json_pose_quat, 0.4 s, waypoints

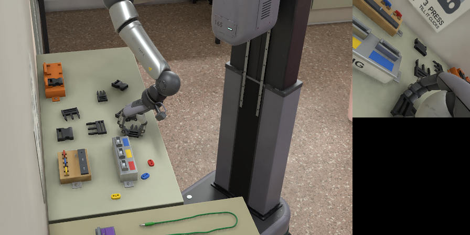R 444 -50 12, 0 0 -100, 58 -82 1, 29, tips 13 17 104, 20 59 105, 6 59 105, -8 34 51. Base. Camera 1320 966 1058, -58 -56 -59, -71 70 3
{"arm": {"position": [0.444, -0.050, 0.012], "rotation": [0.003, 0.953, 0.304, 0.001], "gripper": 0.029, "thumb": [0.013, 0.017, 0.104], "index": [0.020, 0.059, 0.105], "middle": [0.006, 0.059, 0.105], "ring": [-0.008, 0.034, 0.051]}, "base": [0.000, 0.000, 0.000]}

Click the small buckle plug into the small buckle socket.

{"arm": {"position": [0.439, -0.084, 0.039], "rotation": [0.004, 0.914, 0.406, 0.005], "gripper": 0.014, "thumb": [0.014, 0.035, 0.100], "index": [0.019, 0.050, 0.103], "middle": [0.005, 0.051, 0.103], "ring": [-0.008, 0.035, 0.048]}}
